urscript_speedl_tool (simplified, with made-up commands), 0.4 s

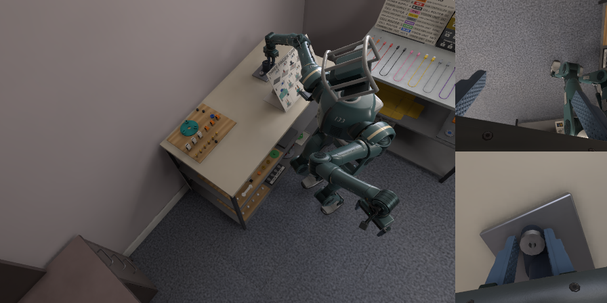R 86 1507 1610, -1 100 -1, 63 0 -78, 34. L 373 1170 333, 0 100 0, -48 0 88, 110. Base. Camera 1548, -13 85 50, 99 15 0

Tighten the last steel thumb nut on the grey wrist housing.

right: speedl(in_tool([-0.001, -0.002, 0.000, -0.01, 0.01, -1.81]), a=5)
right: rq_move(177)
left: speedl(in_tool([0.000, 0.000, 0.000, 0.00, 0.00, 0.00]), a=5)
left: rq_move(0)
set_base([0.000, 0.000, 0.000])
